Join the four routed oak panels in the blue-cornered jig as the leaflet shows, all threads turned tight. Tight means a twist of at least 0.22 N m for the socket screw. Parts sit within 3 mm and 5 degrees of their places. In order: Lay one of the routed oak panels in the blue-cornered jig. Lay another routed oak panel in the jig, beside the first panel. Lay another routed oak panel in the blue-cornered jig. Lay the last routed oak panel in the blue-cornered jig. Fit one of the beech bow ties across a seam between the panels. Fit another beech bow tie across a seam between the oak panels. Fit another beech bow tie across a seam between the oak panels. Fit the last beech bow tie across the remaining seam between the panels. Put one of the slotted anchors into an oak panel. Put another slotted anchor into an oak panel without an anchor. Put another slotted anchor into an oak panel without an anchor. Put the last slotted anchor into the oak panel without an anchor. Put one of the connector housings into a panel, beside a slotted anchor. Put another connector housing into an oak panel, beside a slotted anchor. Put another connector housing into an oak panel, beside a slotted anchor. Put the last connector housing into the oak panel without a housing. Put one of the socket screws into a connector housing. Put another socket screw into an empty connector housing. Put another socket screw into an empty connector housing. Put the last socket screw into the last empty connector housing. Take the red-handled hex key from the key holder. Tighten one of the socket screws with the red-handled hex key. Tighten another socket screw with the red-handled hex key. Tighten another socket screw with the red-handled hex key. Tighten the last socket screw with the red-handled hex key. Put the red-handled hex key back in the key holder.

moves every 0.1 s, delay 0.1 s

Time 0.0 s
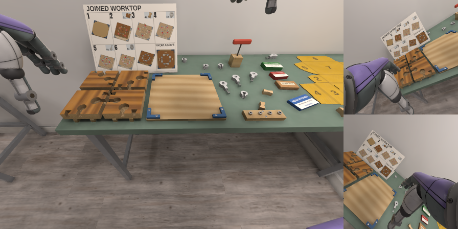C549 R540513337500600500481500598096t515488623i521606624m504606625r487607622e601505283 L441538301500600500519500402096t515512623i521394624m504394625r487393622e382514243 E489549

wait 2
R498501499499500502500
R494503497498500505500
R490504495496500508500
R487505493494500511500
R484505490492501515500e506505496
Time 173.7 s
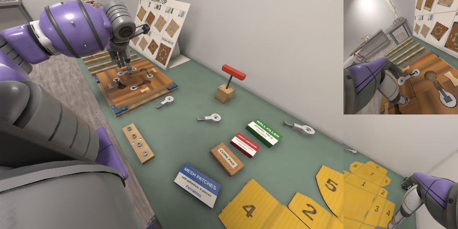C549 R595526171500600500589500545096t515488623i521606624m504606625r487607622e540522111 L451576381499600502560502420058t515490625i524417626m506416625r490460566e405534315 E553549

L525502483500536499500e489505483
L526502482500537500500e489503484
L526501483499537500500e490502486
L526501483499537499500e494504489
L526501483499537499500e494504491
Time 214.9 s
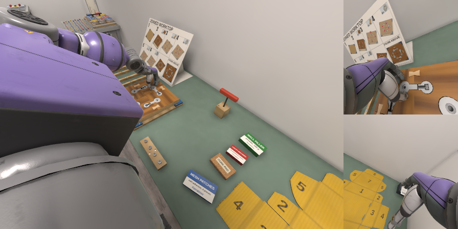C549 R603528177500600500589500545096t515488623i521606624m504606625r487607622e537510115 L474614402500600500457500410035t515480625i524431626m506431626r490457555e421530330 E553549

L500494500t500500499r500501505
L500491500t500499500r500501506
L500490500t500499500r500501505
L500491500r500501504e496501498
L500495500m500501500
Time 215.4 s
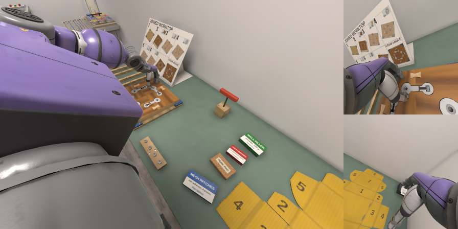C549 R603528177500600500589500545096t515488623i521606624m504606625r487607622e537510115 L474611402500600500457500410041t515482624i524426626m506425625r490459563e420528329 E553549

hold
hold
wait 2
Lt500503501i499495501m500504498
Lt500512502i497485502m499517487
Lt500523500i496476500m499529468
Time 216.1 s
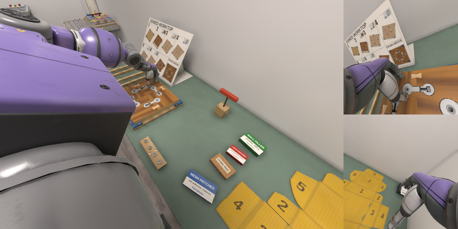C549 R603528177500600500589500545096t515488623i521606624m504606625r487607622e537510115 L474609402500600500457500410041t515481624i524425626m506426625r490460566e419529328 E553549

Lt500526498i494476497m500524459
Lt500519497i494484496m501512465
Lm501502485
Lm501501494
Lm500500497
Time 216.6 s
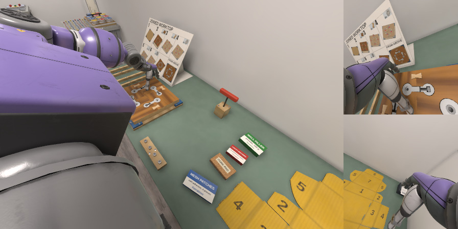C549 R603528177500600500589500545096t515488623i521606624m504606625r487607622e537510115 L474609402500600500457500410070t515511623i516395624m506457578r490460566e419529328 E553549

hold
hold
hold
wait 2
L500492499t500498501i499509502
L500485497500501500500t500492501i499514502
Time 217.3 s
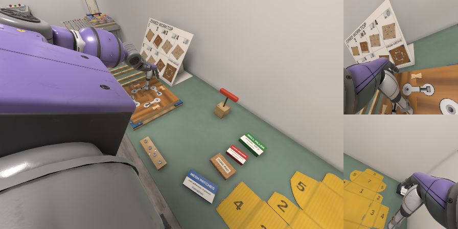C549 R603528177500600500589500545096t515488623i521606624m504606625r487607622e537510115 L474609402500600500457500410071t515512623i516395624m506457575r490460566e419529328 E553549

L500486485501507500500t500488501i500516497
L500491471501513501500t500487501i500512493
L499498456501519501500i500511486
L500504446502524500500i501511486
L500507439502527500500t500499497i501510490e482482477
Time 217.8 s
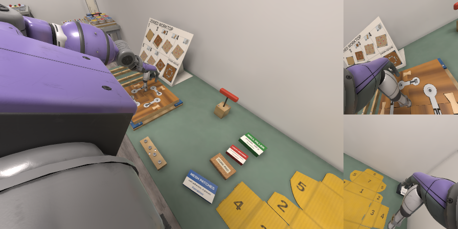C549 R603528177500600500589500545096t515488623i521606624m504606625r487607622e537510115 L474604387500600503438502422044t515496626i515419614m506457575r490460566e413523322 E553549

L500507436502528500500t500495493i501510496e484483477
L500507436502529499500t501490485i501506499e486487478
L500508436501528500500t501489484i501505500e483497475
L500508435501529499500t501490488i501505500
L501507436501529498500t500491495
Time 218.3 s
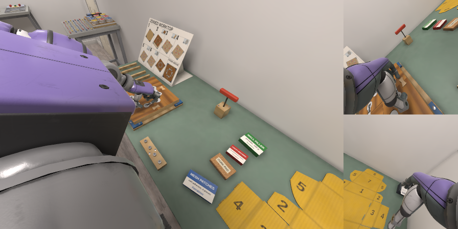C549 R603528177500600500589500545096t515488623i521606624m504606625r487607622e537510115 L473608353502600507407504463026t516485609i517431608m506457575r490460566e403515309 E553549

L501506437501528498500t501490498i500502500
L501507442501526499500t500500499i500502499m500500499
L501508450501523499500t500500499i500504498m500500498r500500498
L500510461500518499500t500498500i499500500m501500500r500500501
L500514477500511499500i500499501m500500501r500500501
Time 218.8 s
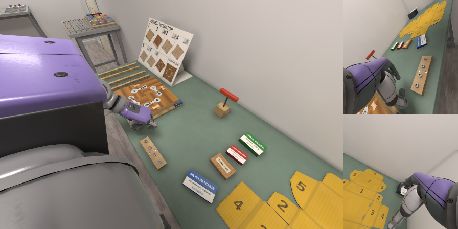C549 R603528177500600500589500545096t515488623i521606624m504606625r487607622e537510115 L473611323508599508401507510017t517478606i518436607m506457573r490460565e395522295 E553549

L500515491t501496500
L500510497t500499500i500501500
Lt501498500i500499500
Lt500499500
Li500499500
hold
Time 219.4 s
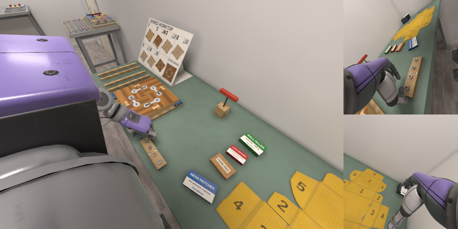C549 R603528177500600500589500545096t515488623i521606624m504606625r487607622e537510115 L473616319509599508402508516012t517472606i518433608m506457574r490460566e394525295 E553549

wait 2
L500507501
L500513501499501500500
L500515501
L500515501
L500513500
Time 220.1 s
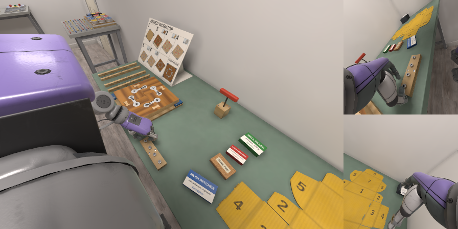C549 R603528177500600500589500545096t515488623i521606624m504606625r487607622e537510115 L473621319509599506402508517012t517472606i518433608m506457574r490460566e395528297 E553549

L500511500
L500506500
Lt500500501
L500502500
hold
hold
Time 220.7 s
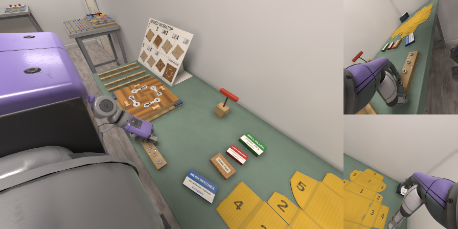C549 R603528177500600500589500545096t515488623i521606624m504606625r487607622e537510115 L473625319509599507402508517012t517472605i518433608m506457574r490460566e396530299 E553549

L501501500t500496502i500505500
hold
L501501501t501496501i501505500
L501501501i501505500
Li501505500
Lt500498501i500505500
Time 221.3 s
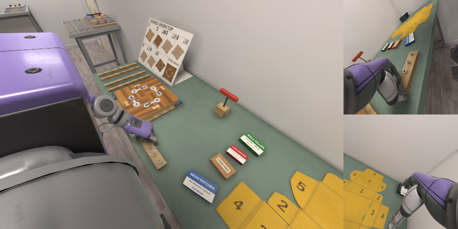C549 R603528177500600500589500545096t515488623i521606624m504606625r487607622e537510115 L473625319509599507402508517004t518467606i519440608m506457574r490460566e396530299 E553549

Lt500497501i500501500
L500501500t500501500
Lt500499499i500503498m500500499r500500499
Lm500500497r500500497
Li500504498
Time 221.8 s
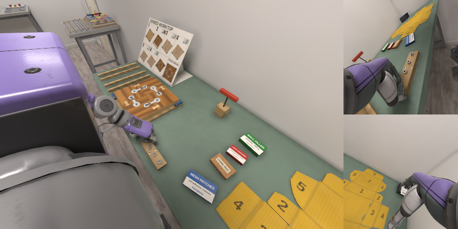C549 R603528177500600500589500545096t515488623i521606624m504606625r487607622e537510115 L473625319509599506402508517002t517467605i518442608m506457574r490460566e396530299 E553549

L500499500t501498500m500500497r500500497
L500497500m500500497r500500497
L500496500i500503499m500500497
L500495500t500499499i500502500r500499498
L500494500
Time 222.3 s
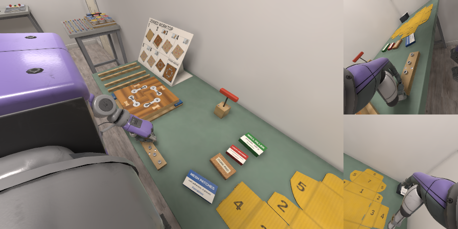C549 R603528177500600500589500545096t515488623i521606624m504606625r487607622e537510115 L473624319509599507402508517001t518466606i518443608m506457569r490460561e396529299 E553549

L500494500
L500494500
L500494500
L500490500
L500486502500499500500
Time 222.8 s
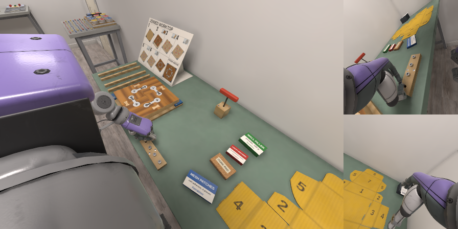C549 R603528177500600500589500545096t515488623i521606624m504606625r487607622e537510115 L473620319509599507402508517001t518466606i518443608m506457568r490459560e395528297 E553549

L496484513500496500500
L491484526500492500500
L486487540500488500500
L483491549500486500500
L481493554500484500500
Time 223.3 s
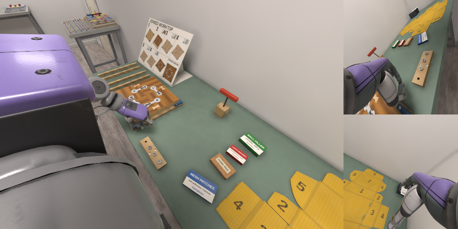C549 R603528177500600500589500545096t515488623i521606624m504606625r487607622e537510115 L469612333508599508400508503001t518466606i518443608m506457568r490459560e394526293 E553549

L481493555501483500500
L481493554501484500500
L481494553500484500500
L484497546500486501500
L488502535501490501500
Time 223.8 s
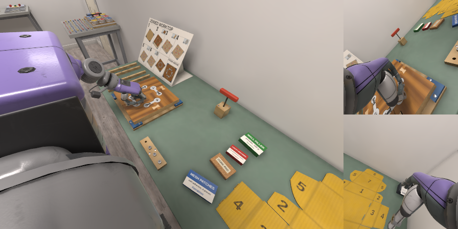C549 R603528177500600500589500545096t515488623i521606624m504606625r487607622e537510115 L459609362506599509404508473001t518466606i518443608m506457568r490459560e396529298 E553549

L493508521501494500500t500497499i501504498
L497512508501497500500t499498499m500499499
L499509501
L500503500i500503499
L500500500t500498499
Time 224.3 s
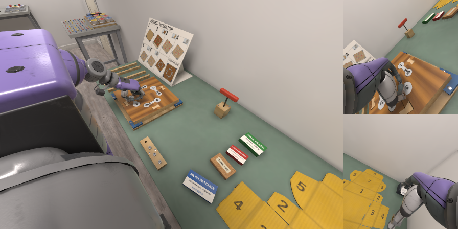C549 R603528177500600500589500545096t515488623i521606624m504606625r487607622e537510115 L456613370505599511407508465002t517466606i519443608m506456567r490459560e398531303 E553549

hold
hold
L499505500
L498509499
L498510499
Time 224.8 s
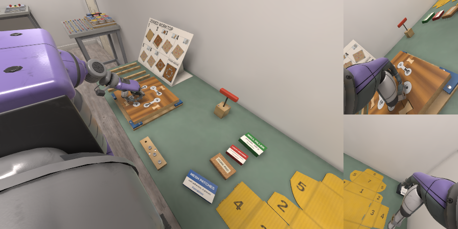C549 R603528177500600500589500545096t515488623i521606624m504606625r487607622e537510115 L456614370504599511406508466002t517466606i518443608m506456567r490459560e398531303 E553549

L499508500
L500507500
L500506500
L500504500
hold
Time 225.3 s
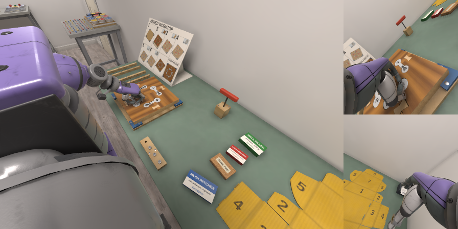C549 R603528177500600500589500545096t515488623i521606624m504606625r487607622e537510115 L455618369504599511406508465002t517466606i518443608m506456567r490459560e398534304 E553549

hold
hold
L500501500i500502499m500500501
Lt500499500i500501500m500500501
L500501500t500501500i500499500m500500499
Lt500502500i500499500m500500499
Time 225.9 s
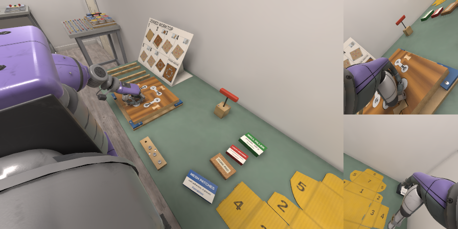C549 R603528177500600500589500545096t515488623i521606624m504606625r487607622e537510115 L455618369504599511406508466002t517466607i518443609m506456568r490459560e399534304 E553549

Lt500502500i500498500
Lt500503500i500497500
L500499500t500506501i499493499m500500501r500500501
L500497500t500506501i499492499m500500504r500501503
L500494500t500503500m500500505r500501504
L500491500m500500505r500501504
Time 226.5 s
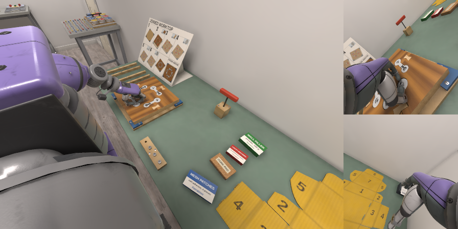C549 R603528177500600500589500545096t515488623i521606624m504606625r487607622e537510115 L455618369504599511406508466012t517473607i518435608m506456568r490459561e399534304 E553549

L500489500r500500503
L500489500m500500502
L500493500
L500498500
hold
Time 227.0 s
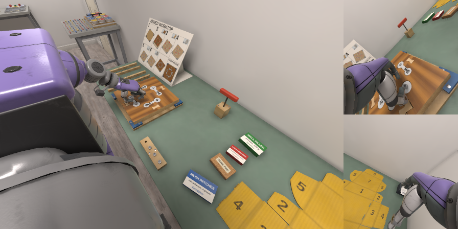C549 R603528177500600500589500545096t515488623i521606624m504606625r487607622e537510115 L455613369504599511406508466014t517474607i517433608m506456574r490460566e398531303 E553549

hold
B500501500
B499503500
B497507500
B496511500
B495515500
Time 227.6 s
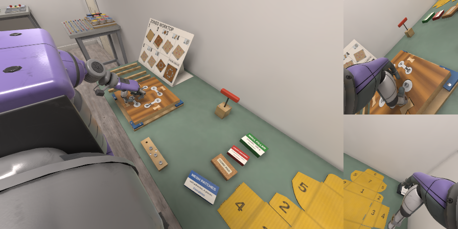C549 R603528178500600500589500545096t515488623i521606624m504606625r487607622e537510114 L455613370504599511406508466014t517474607i517433608m506456574r490460566e398531303 E553549

B493518500
B492521499
B491524499
B490527500
B490529500
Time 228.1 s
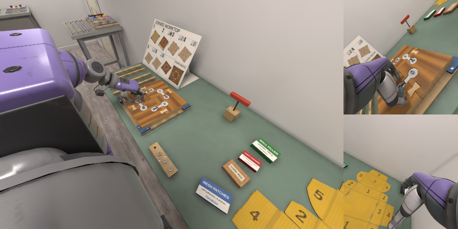C549 R603528177500600500589500545096t515488623i521606624m504606625r487607622e538510114 L455613370504599511406508466014t517474607i517433608m506456574r490460566e399531302 E553549

B489532500
B488534499
B487535499
B487537499
B487538500
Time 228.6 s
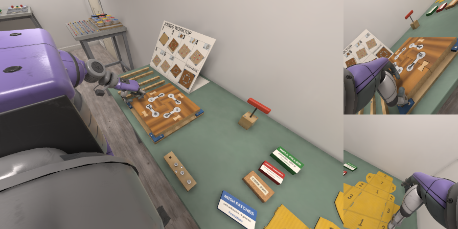C549 R603528177500600500589500545096t515488623i521606624m504606625r487607622e539510113 L455613369504599511406508466014t517474607i517433608m506456574r490460566e400531302 E553549

B486538500
R501500500 B486539500
B486538499
B486537499
B487537499
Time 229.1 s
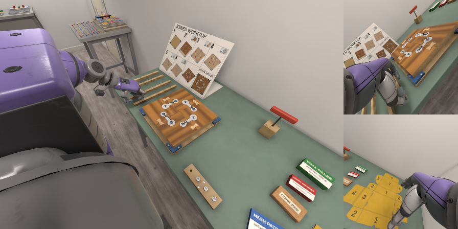C549 R603528177500600500589500545096t515488623i521606624m504606625r487607622e537510115 L456613369505599511406508466014t517474607i517433608m506456574r490460566e398531303 E553549

B488535500
B488534500
B488533500
B489530499
B490528499
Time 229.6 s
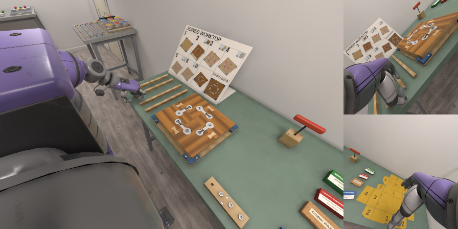C549 R603528177500600500589500545096t515488623i521606624m504606625r487607622e539510113 L456613369505599511406508466014t517474607i517433608m506456574r490460566e399531302 E553549

B491525500
B492522500
B493518500
B495515500
B496512500
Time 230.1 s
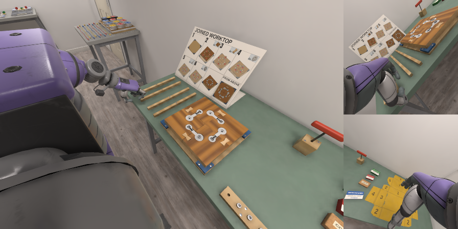C549 R603528177500600500589500545096t515488623i521606624m504606625r487607622e538510114 L456613369505599511406508466014t517474607i517433608m506456574r490460566e399531302 E553549

B497508500
B498504500
hold
hold
hold
